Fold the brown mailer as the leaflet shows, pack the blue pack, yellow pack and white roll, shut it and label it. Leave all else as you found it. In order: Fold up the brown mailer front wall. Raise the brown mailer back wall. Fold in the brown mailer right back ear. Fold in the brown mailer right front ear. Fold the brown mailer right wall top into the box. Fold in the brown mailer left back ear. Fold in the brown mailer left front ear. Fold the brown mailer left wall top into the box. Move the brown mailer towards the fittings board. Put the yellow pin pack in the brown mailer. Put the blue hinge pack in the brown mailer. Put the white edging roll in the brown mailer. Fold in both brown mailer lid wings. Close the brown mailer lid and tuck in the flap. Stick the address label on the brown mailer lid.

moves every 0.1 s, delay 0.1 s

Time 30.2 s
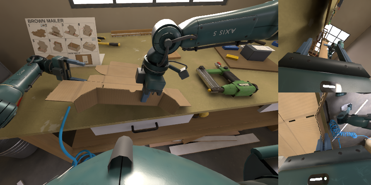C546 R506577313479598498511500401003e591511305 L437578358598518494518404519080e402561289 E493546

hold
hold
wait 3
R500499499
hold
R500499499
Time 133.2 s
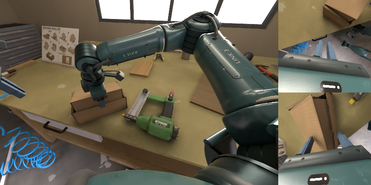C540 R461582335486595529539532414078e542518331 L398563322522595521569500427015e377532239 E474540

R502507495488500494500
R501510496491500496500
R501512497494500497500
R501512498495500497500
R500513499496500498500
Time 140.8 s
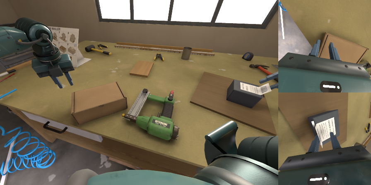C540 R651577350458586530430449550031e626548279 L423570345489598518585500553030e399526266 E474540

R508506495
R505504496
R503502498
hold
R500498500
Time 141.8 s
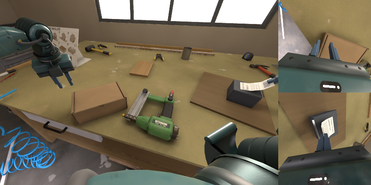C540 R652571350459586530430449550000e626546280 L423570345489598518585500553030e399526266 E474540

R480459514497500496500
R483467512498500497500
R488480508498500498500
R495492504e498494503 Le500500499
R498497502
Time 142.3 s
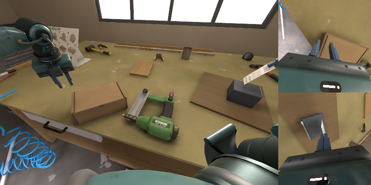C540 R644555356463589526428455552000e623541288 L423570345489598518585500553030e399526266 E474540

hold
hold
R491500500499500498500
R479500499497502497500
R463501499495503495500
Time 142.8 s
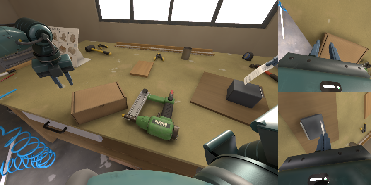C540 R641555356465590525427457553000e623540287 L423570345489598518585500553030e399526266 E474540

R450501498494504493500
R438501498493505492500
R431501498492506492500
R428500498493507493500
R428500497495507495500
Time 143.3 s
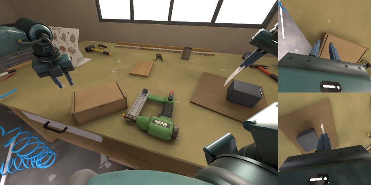C540 R611555355481597517427475564000e626541281 L423570345489598518585500553030e399526266 E474540

R432500497498506498500
R435500498500505501500
R435499499503506504500
R434500499505506505500
R434500498507506507500
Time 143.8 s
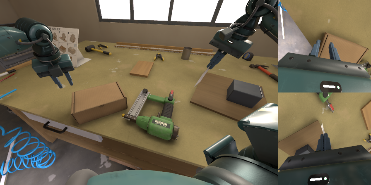C540 R575555354484597519435475572000e622539289 L423570345489598518585500553030e399526266 E474540

R433500498508506508500
R433500498509506508500
R432501499509506508500e483496527 Le500501500
R433501500510506508500
R433500500511506508500
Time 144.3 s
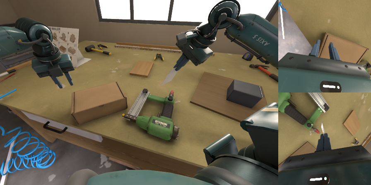C540 R539556354475590536448456573000e616539301 L423570345489598518585500553030e399526266 E474540

R431503501512506508500
R430503502513507508500
R431504503514508509500
R432504502515507509500e443500536
R435506499513506508500e440498530 L502501501
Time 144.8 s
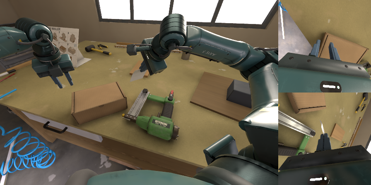C540 R502558354469574560465433565000e595538322 L423571345489598518585500553030e399526266 E474540

R439506497511505506500 L504502502e503500502
R444507493507504503500 L509502504e507498506
R448508488504502502500e439509513 L513501506
R452511485e443521508 L517506507
R457512485e448524502 L520507510
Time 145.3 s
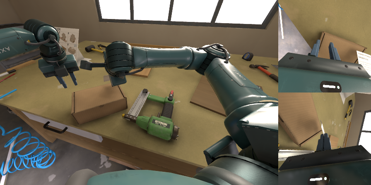C540 R473562351468562572474422557000e562538334 L426571346489598518585500553030e402526269 E474540

R471515489e465523499 L523507511
R487519493e485524498 L525507511
R499522492e495526497 L526509512
R504523489e499527496 L526510512
R505524488e501529495 L525511511
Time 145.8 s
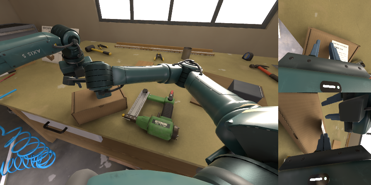C540 R461572344468562572475421557000e546551334 L440576353489598518585500553030e411528275 E474540

R505525490e503526495 L525511511
R504522492e503521495 L526514509
R503517495e503516496 L525517507
R501510497e501510497 L516518503
L506517500
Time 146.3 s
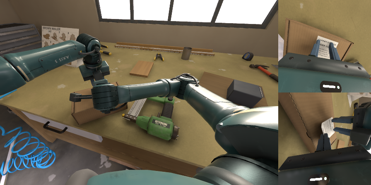C540 R463583340468562572475421557000e547564332 L453584357489598517585500553030e423531281 E474540

L501511499
hold
hold
R500501501
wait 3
R500501501500500500511
hold
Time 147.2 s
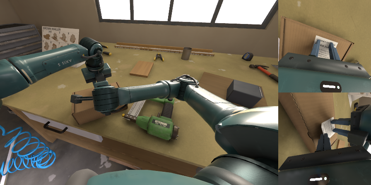C540 R463584340468562572475421556000e547565332 L454585358489598519585499553030e424533282 E474540

hold
R500500501
R501499499
R502496495
R504491490
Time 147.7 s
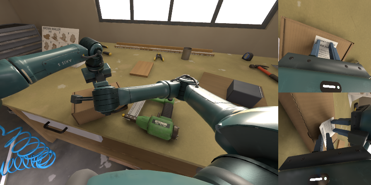C540 R463584340468561572475421556011e547565332 L454585358489598519585499553030e424533282 E474540

R505488488
R512487493498500499500
R525489507493500497500
R539490521490500495504 L501506498
R547490528489500495500 L503498495
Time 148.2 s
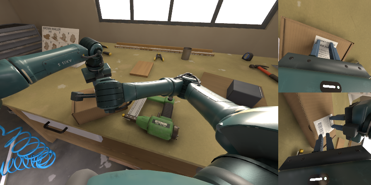C540 R469578337469565569474424560011e550563333 L454585358489598519585499553030e424533282 E474540

R553488532489500495512 L505493489
R558485535490500495500 L508492481
R560482537491500496512 L509498478
R558482537491500497500 L507506484
R550484533493500497511 L503510492
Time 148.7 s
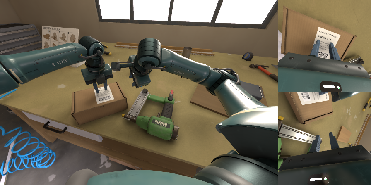C540 R495571352475579556468438572030e581557328 L457583352489598518585500553030e419531280 E474540

R536489524496500498500 L501510496
R521493514498500498500 L500507498
R509498506
R502500502 L501503497
R500501501500501500500 L503496492
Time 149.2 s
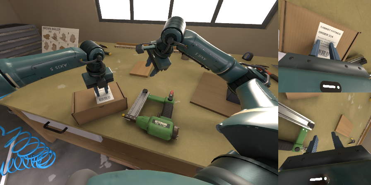C540 R515565365478585548465447577045e593552323 L458586349489598519585499553031e417532279 E474540

L506491487
L509492482
L508500481
L505509487
L503513494
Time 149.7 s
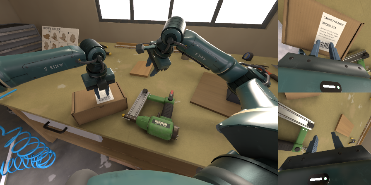C540 R516565365479585549466447578045e593552323 L461583341489598518585500553030e415530277 E474540

L501510497
L501506499
L501506499
hold
hold
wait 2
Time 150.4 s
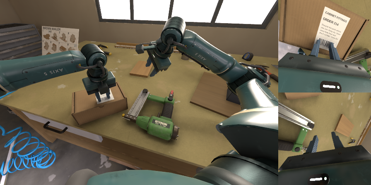C540 R516565365479585549466447577045e593552323 L462586340489598519585499553030e414531277 E474540

R500500501
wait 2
L498498498
L495488497
L491477498
R500500500 L485472496500502500505
L469473492502509501500
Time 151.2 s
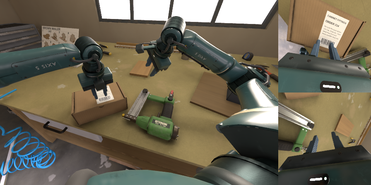C540 R516565365479585549466447578045e592552323 L459579339489598518585500553030e413528276 E474540

L451474487504517501500
L436474482505523501500
L430475480506527502510
L434480481506527502500
L444484484505523502500
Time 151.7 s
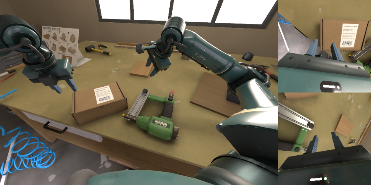C540 R516565366479585549466447577045e593552323 L429565330496595530598499518045e390525257 E474540

L464491489503515501500
L484496495501507501500
L495499499500503501500
hold
hold
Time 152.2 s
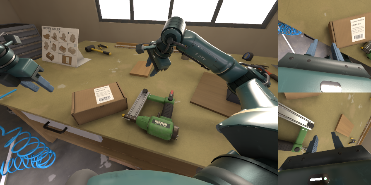C540 R516565365479585548466447578045e593552323 L416562326501594534600500498045e380527243 E474540

hold
hold
hold
hold
hold
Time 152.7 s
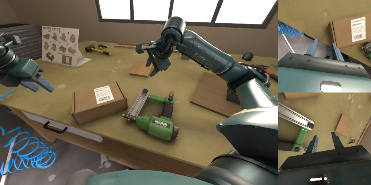C540 R516565365479585549466447578045e593552323 L416562327500594534600500498045e380527243 E474540

hold
hold
hold
hold
hold
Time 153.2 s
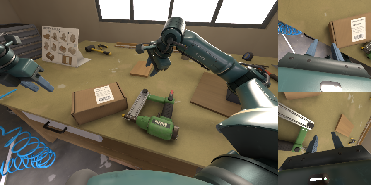C540 R516565365479585549466447578045e593552323 L416562327500594534600500498045e380527243 E474540

done
